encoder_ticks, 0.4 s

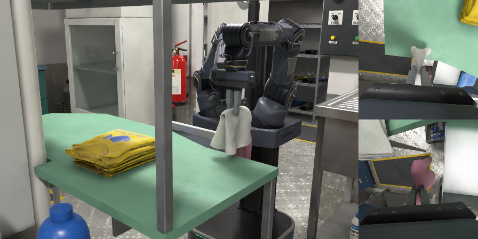R joints -64 66 -37 69 43 57 22, 441 247 880, 0 37 -93, -1 -93 -37, 10. L joints 8 39 12 51 -28 89 3, 595 316 1008, 5 0 -100, 3 -100 0, 12. Torso joints 436. Base. Camera 1520 923 1267, -72 -64 -26, -67 75 0
1319,2798,1626,2835,2534,2695,2295,10,2139,2490,2187,2625,1732,3058,2079,12,436,0,0,2048

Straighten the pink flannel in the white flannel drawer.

1324,2788,1636,2860,2545,2668,2271,7,2139,2489,2187,2625,1732,3058,2079,6,436,0,0,2048
